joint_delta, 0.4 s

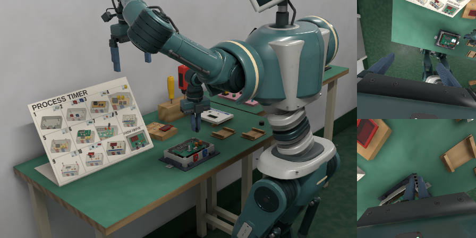R joints 66 19 -87 92 67 -86 97, 430 -32 68, 1 0 -100, -41 -91 0, 9. L joints 1 121 24 113 129 -98 33, 321 345 439, 0 0 -100, 0 -100 0, 110. Torso joints 450. Base. Camera -751 1198 818, 67 -64 -38, -71 -71 -4

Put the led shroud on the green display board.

R507420472527496483400491 L500500500500500500500500
